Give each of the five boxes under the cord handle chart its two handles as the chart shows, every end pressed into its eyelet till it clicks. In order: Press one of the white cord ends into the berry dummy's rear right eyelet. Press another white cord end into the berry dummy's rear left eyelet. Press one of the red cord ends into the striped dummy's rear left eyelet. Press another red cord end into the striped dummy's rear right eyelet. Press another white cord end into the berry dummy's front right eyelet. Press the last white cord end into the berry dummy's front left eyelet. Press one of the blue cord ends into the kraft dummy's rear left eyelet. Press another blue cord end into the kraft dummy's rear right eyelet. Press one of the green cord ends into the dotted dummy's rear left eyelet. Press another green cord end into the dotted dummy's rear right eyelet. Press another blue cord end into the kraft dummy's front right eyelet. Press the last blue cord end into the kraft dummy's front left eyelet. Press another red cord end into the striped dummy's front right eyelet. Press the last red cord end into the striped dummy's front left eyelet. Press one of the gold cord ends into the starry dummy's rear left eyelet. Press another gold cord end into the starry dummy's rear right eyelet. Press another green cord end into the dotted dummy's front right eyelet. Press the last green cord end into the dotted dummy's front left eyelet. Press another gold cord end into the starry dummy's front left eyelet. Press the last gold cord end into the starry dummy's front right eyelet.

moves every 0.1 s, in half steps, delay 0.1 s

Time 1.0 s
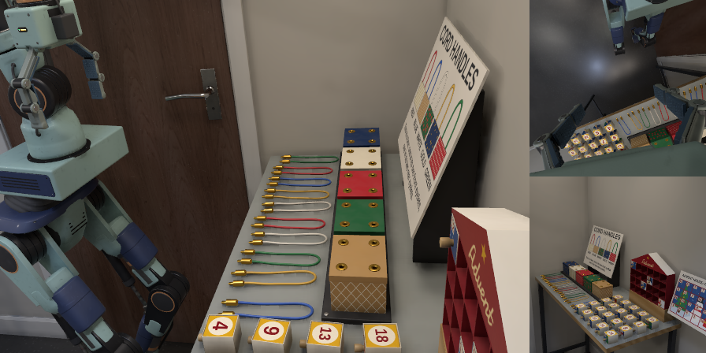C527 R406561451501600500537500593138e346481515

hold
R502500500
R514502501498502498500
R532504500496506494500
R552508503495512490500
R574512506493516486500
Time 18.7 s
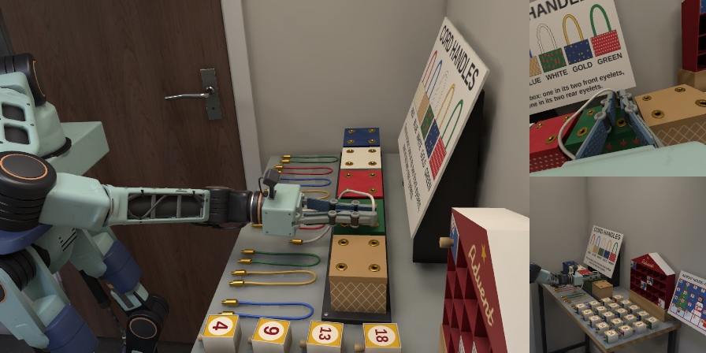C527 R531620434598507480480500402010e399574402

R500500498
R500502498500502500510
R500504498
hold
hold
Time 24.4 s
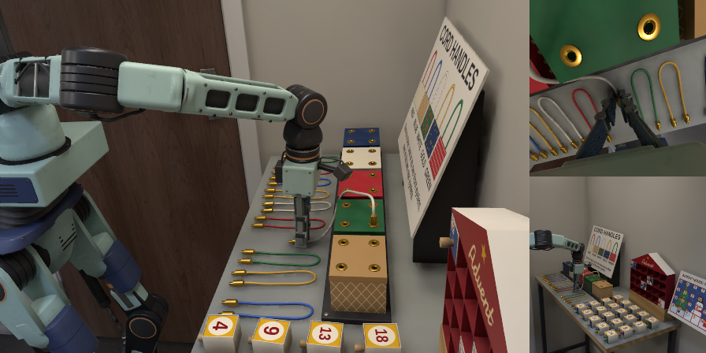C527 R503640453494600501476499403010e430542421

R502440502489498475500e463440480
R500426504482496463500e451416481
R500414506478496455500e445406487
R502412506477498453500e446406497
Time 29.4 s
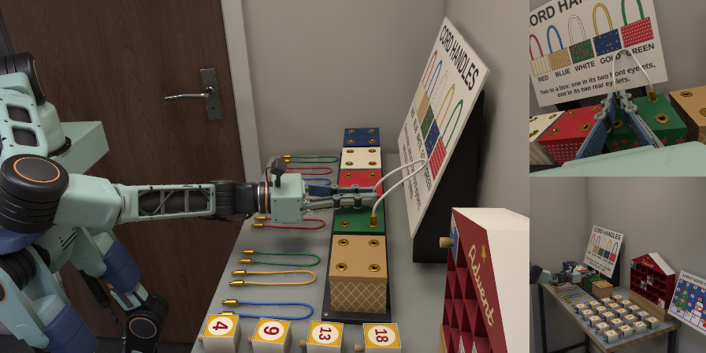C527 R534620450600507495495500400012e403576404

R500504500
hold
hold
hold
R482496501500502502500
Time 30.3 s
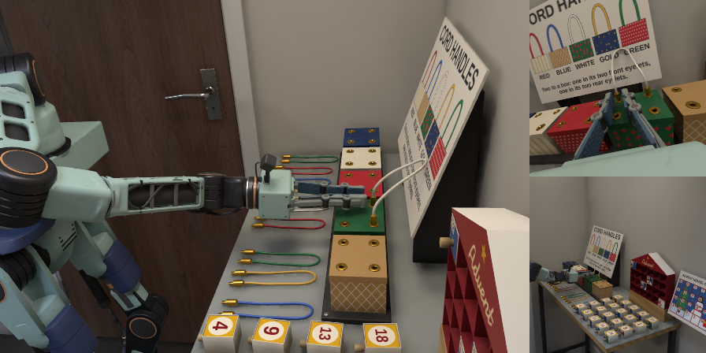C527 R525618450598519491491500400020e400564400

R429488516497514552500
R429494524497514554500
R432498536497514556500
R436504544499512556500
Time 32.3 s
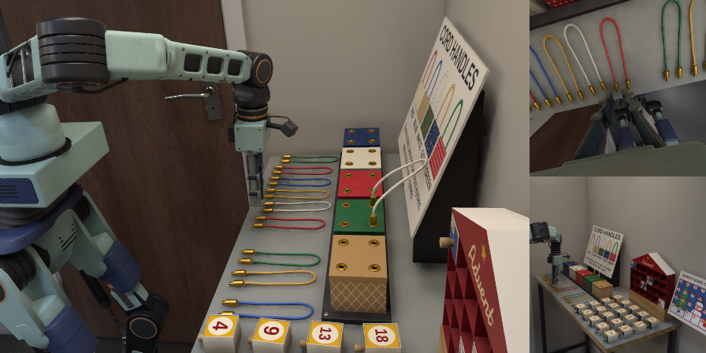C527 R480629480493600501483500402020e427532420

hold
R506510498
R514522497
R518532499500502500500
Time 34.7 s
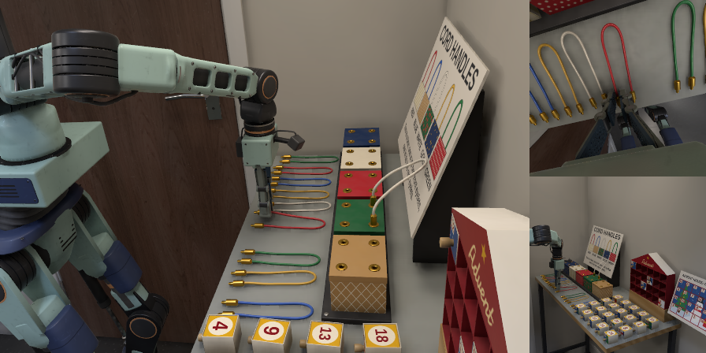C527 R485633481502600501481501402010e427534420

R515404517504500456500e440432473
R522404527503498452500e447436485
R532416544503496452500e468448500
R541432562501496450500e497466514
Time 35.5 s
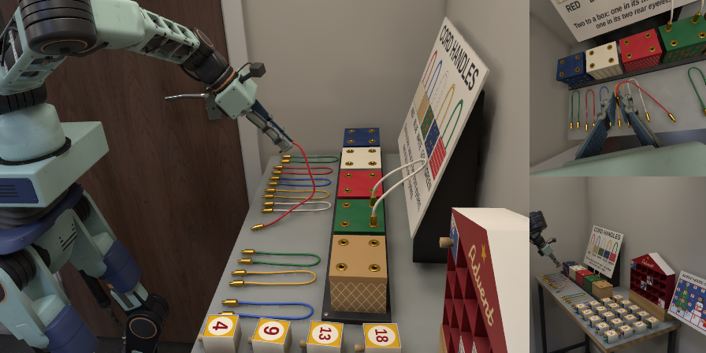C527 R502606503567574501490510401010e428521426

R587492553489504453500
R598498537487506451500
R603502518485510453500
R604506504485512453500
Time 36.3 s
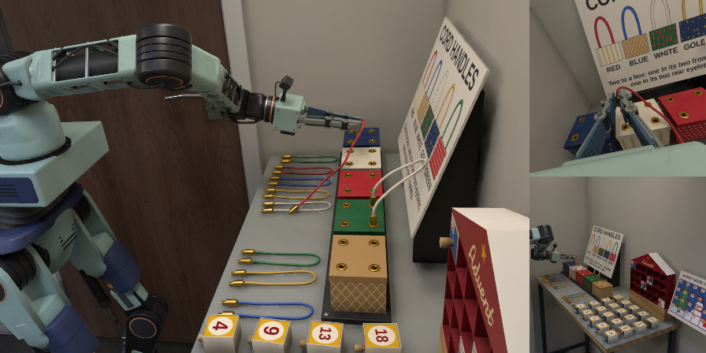C527 R543607513597515482481501402010e452547457

R524540495493504482500
R508532496
R502522494
R500514496
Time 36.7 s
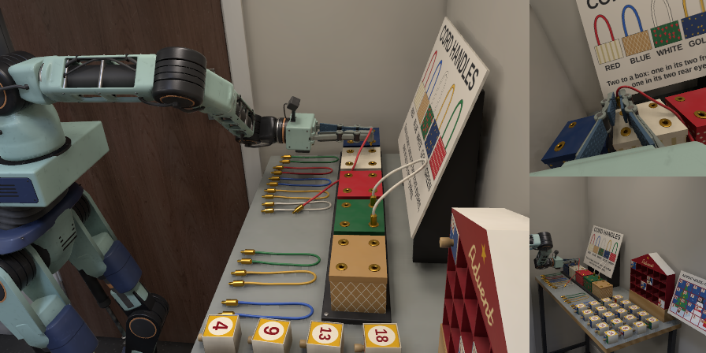C527 R547614512598507480480500402010e454556461

hold
R500502498
hold
hold
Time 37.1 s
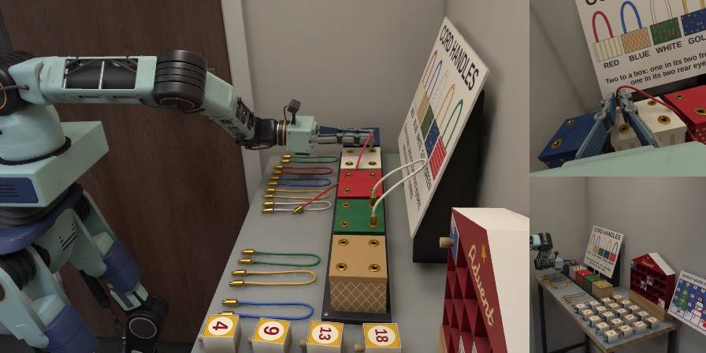C527 R547615512598507480480500402010e454556461

hold
hold
hold
hold
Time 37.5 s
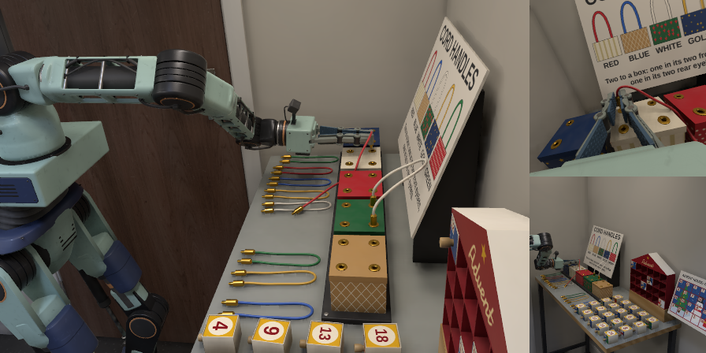C527 R547615512598507480480499402010e454556461

hold
hold
hold
hold
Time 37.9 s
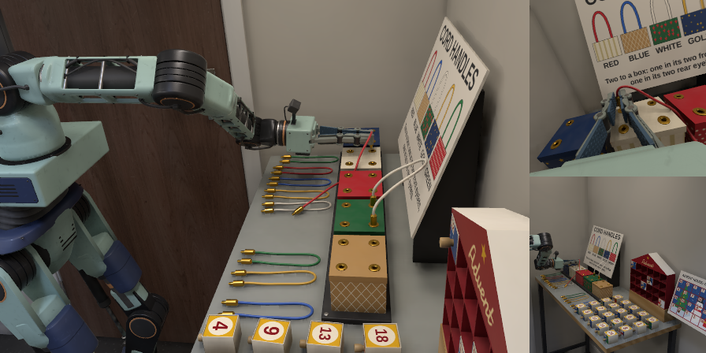C527 R547615512598507480480499402010e454556461

R502502500
R502506500
R502512500
R502514500
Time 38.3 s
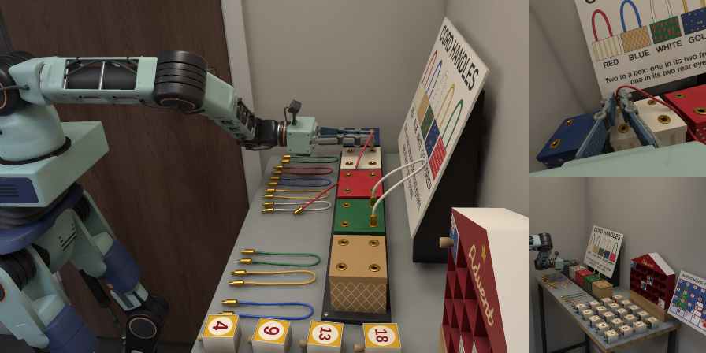C527 R547616512598507480480499402010e454557462

R500516500
R498518500
R500518500
R500520500
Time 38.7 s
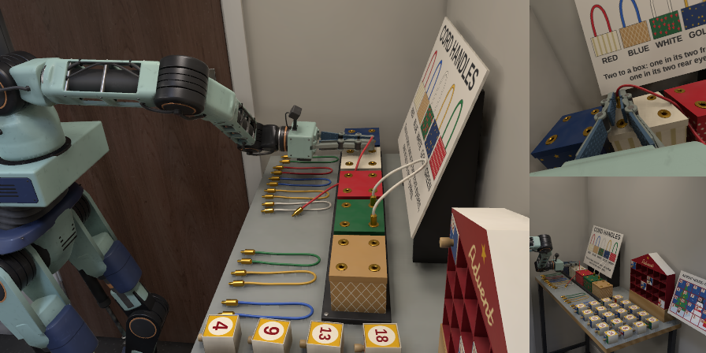C527 R547618512598506480480500402010e454559463

R500524500
R500528500
hold
R500528500
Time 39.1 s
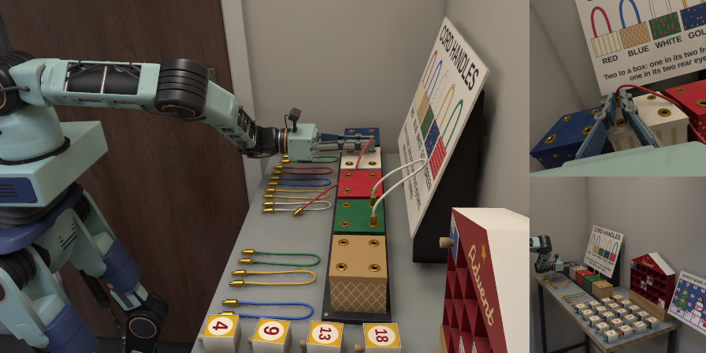C527 R547619512598504480480500402010e454561463

hold
hold
hold
hold
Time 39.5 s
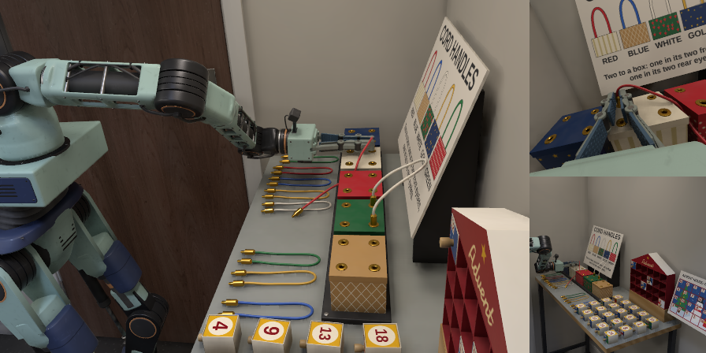C527 R547619512598504480480500402010e454561463

hold
R498518500
R498508500
R498502500
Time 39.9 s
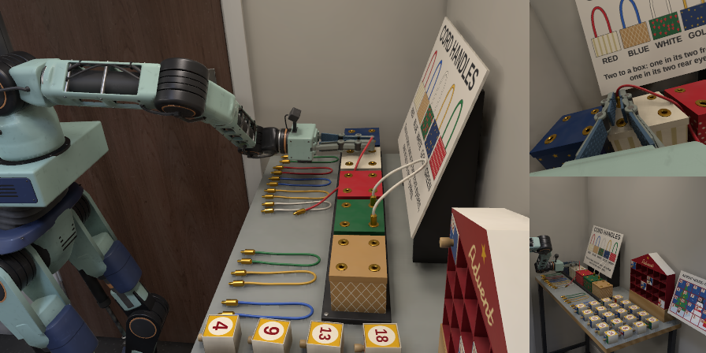C527 R547619512598505480480499402010e454560463

R498498500
hold
R498496500
hold
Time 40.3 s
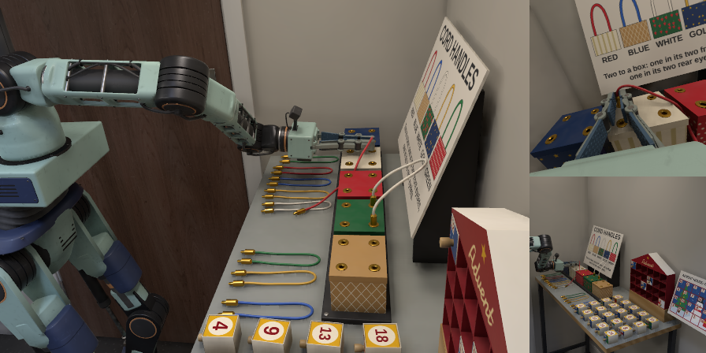C527 R547619512598507480480499402010e454559462

hold
hold
hold
hold
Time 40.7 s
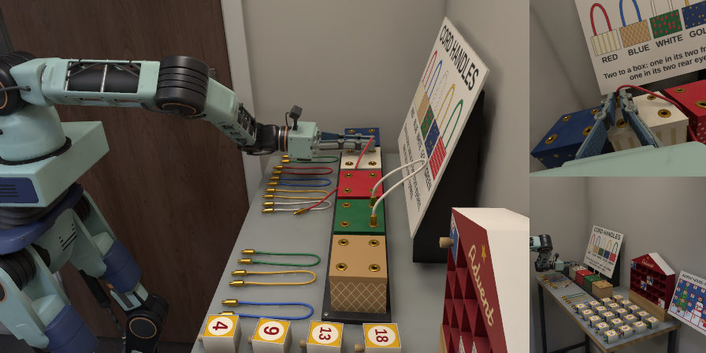C527 R547619512598507480480499402010e454559462

R498500500
R498504500500500500510
hold
hold
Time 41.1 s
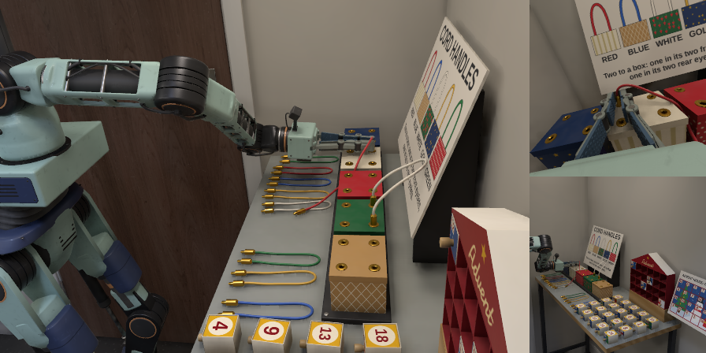C527 R547619512598507480480499402021e454559462

hold
hold
hold
hold
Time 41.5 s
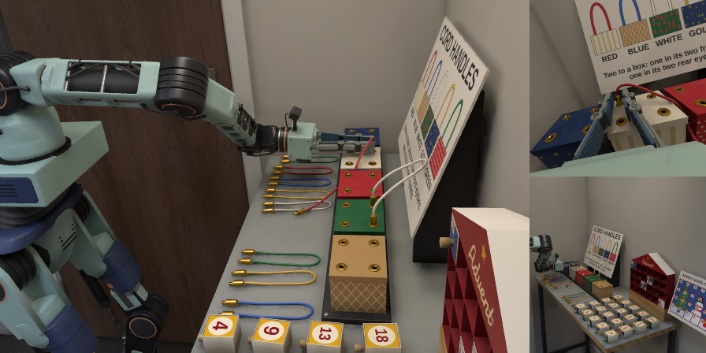C527 R547619512598507480480499402021e454559462

R482496503502500502500
R462492506504500508500
R444486509503500526500
R437482511500502544500
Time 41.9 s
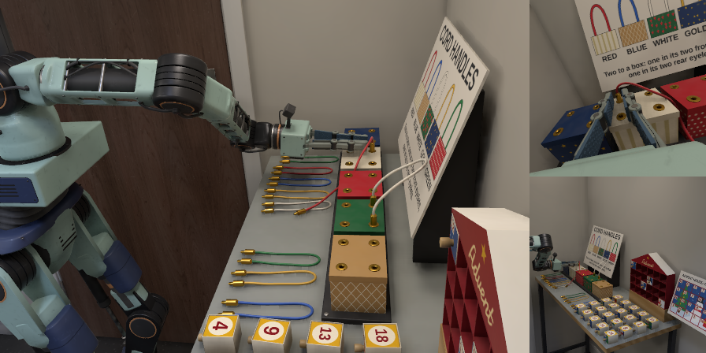C527 R540618513597516480480500402021e453555459

R428480510497504554500
R426484502493502556500
R433494482489498557500
R440502461487494557500
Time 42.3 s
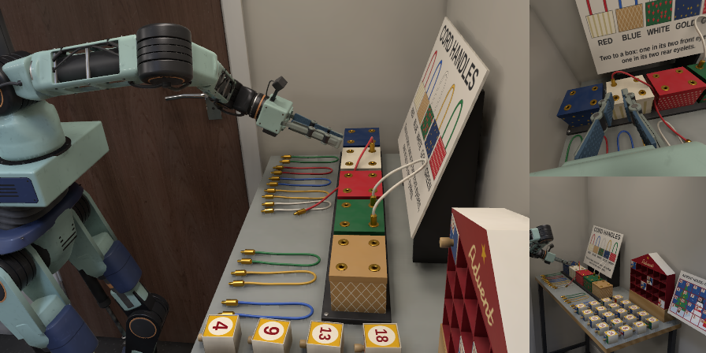C527 R525615513583552477481487403021e449539452

R449506447487488557500e463444442
R457510442491482557500e456454434
R461514442495476554500e454466434
R463516444499472554500e457480438
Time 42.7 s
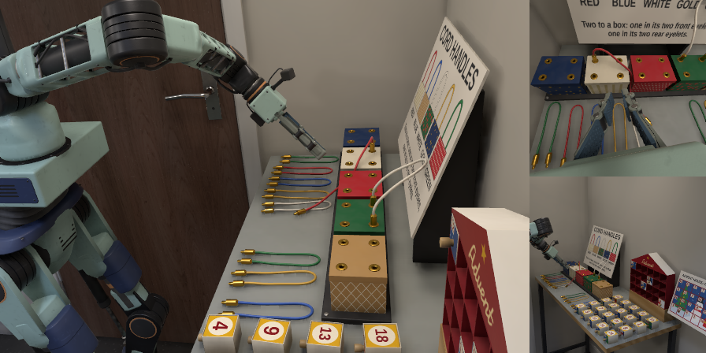C527 R515617501558579481502476403021e441529439

R467520448503472552500
R471524450505474552500
R473528451507474552500e488528471
R476532455507476550500e501544482
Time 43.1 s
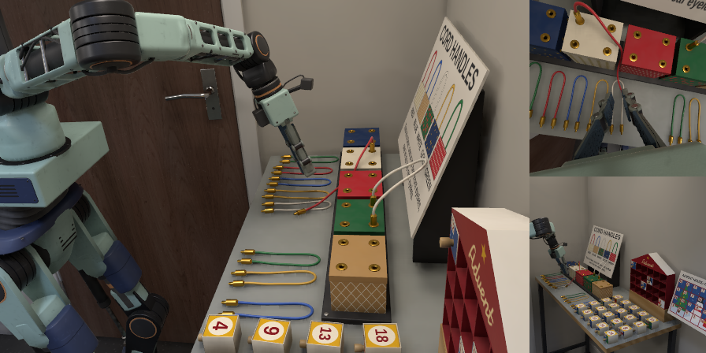C527 R508622490526596493529485405021e435531430

R478532463506480544500
R482526473502484536500
R487520481500488528500
R493516486499492518500
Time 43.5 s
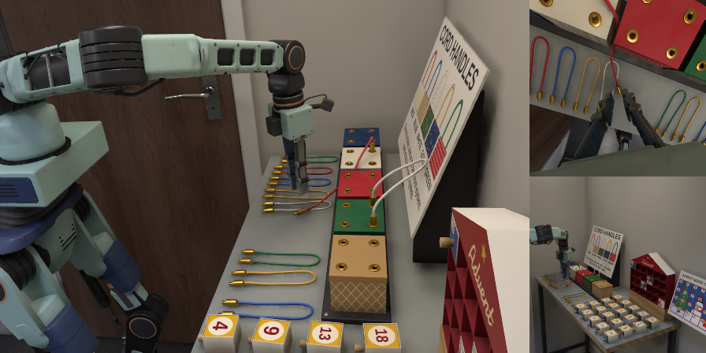C527 R504627484499600498543498410021e438538431

R495510490499496510500
R496504494
R498502500498500502500
R500502500
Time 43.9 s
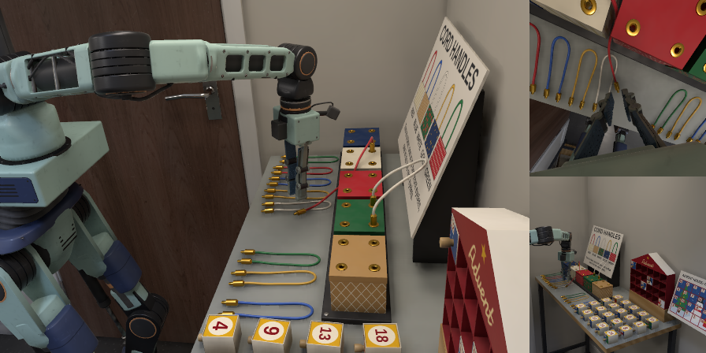C527 R503629482494600497544500410021e439540432

hold
hold
hold
R506510502
R514522503
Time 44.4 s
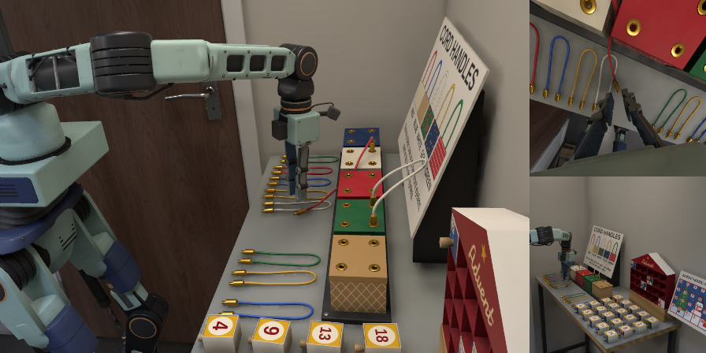C527 R503629482494600497544500410021e440540433

R518534505500502500500
R518538507500504500500
R512538505
R506534502500502498500
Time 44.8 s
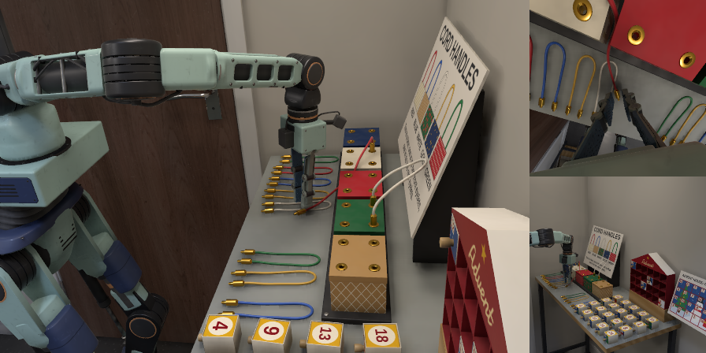C527 R507636483493600497543500409021e443545436

R502524500
R500514500
R498508500
hold
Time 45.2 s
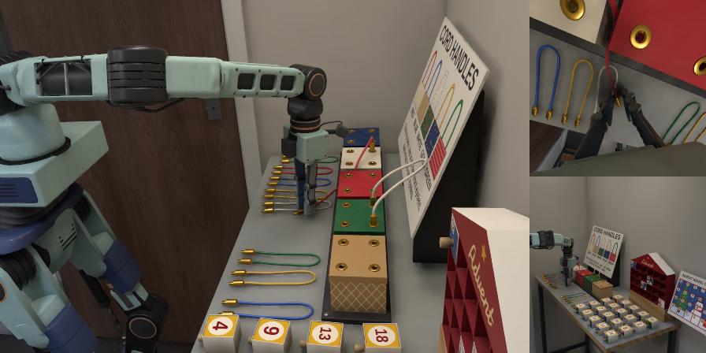C527 R507640484494600497542500409020e443546436

R500508498
hold
R500508498500500500479
hold
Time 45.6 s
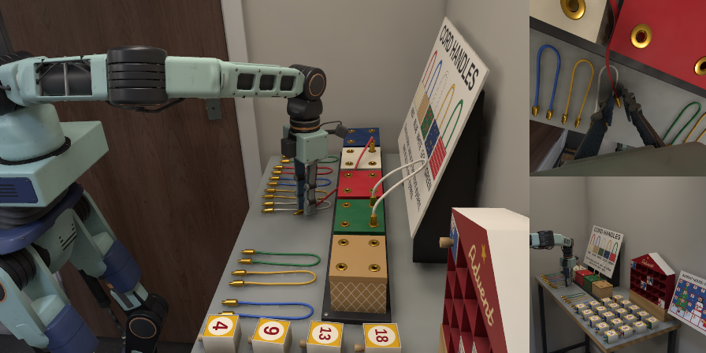C527 R507640484494600497542500409020e443546436

hold
hold
hold
hold
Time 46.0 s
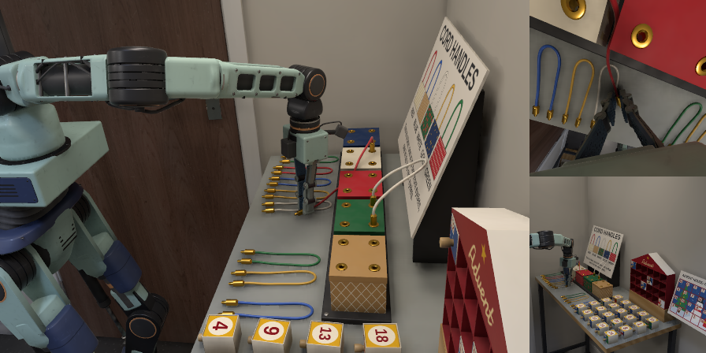C527 R507640484494600498542500409011e443546436

hold
hold
R502492500500502498500
R502472504502504492500e487486483
R505448510509512477500
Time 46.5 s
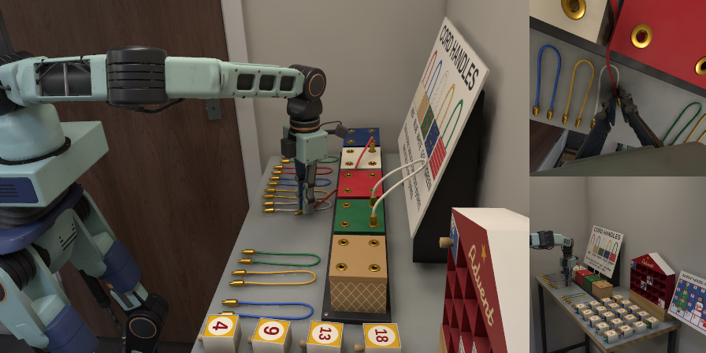C527 R508639484496600498541500409010e442545435

R505430512514518465500
R503422512516522459500
R503422514514524457500e439452445
R505420518514524455500
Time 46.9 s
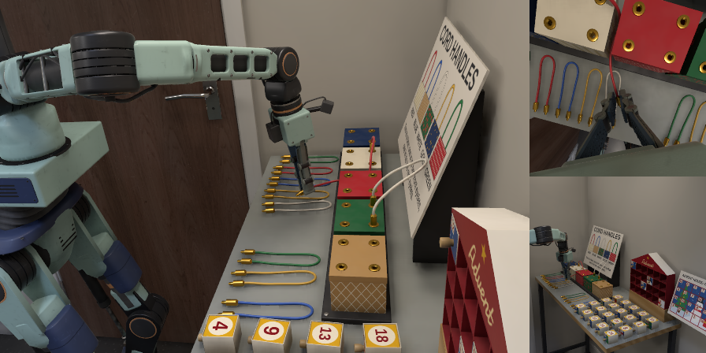C527 R508624486522597505528499404010e430534422

R507420518512524455500
R515424517509524453500
R525430519505522454500e484478495
R539442518503522454500e508504506
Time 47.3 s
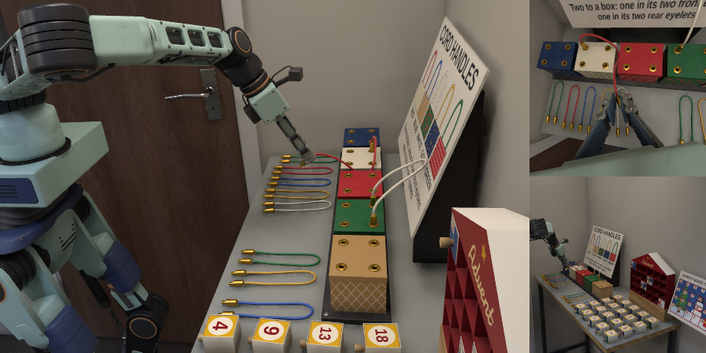C527 R511607490555583505510499401010e422525419

R555452517503524452500e529520518
R569470514501524452500e548540529
R579484510497526452500e562556543
R583496509495526452500e569572552
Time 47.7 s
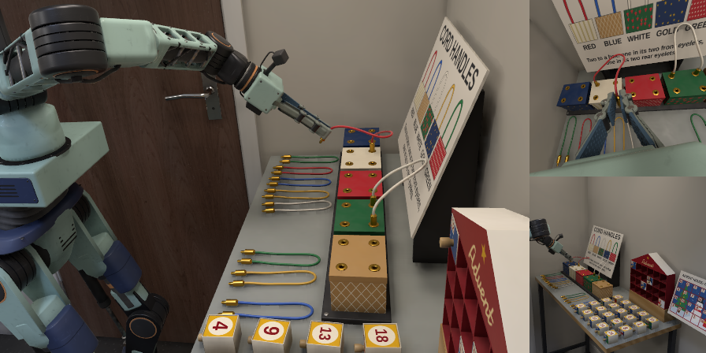C527 R523598494580559494493499400010e431532424

R583508507493526450500e572580566
R574528506491524452500e568586578
R562546505489524455500
R536558504488522461500
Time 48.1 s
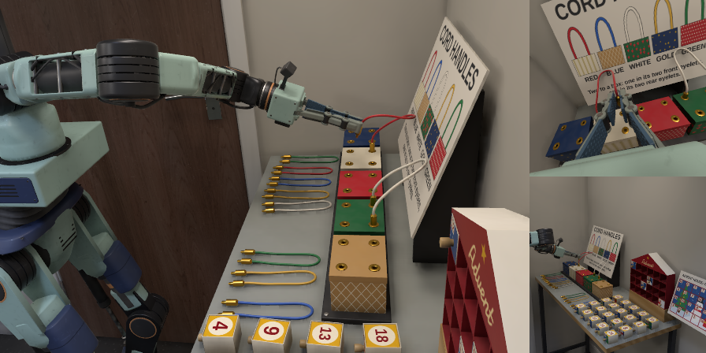C527 R540601495593528476475500403010e445550440

R514558503488516469500
R502548500493510482500
R500536498498504494500
R498522498
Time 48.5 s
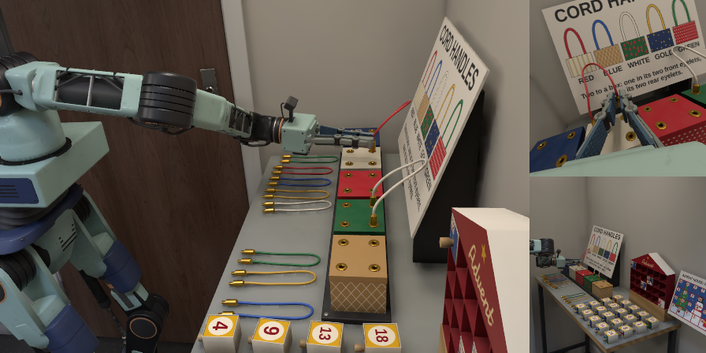C527 R543612496594507465465500406010e449563450

R498514498
hold
R502504500
hold
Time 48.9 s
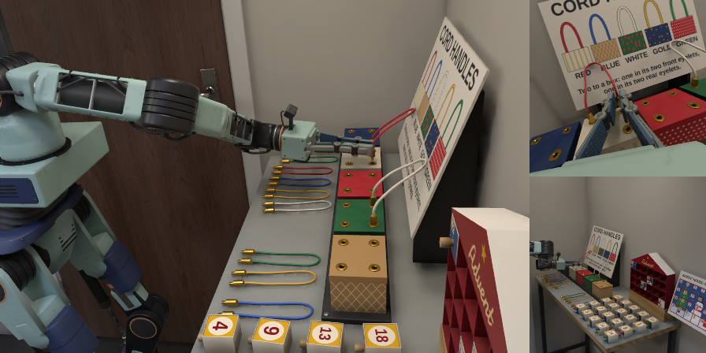C527 R543614496594507465465500406010e449564450

R500500500
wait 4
R500502502
R500506504
R500512502
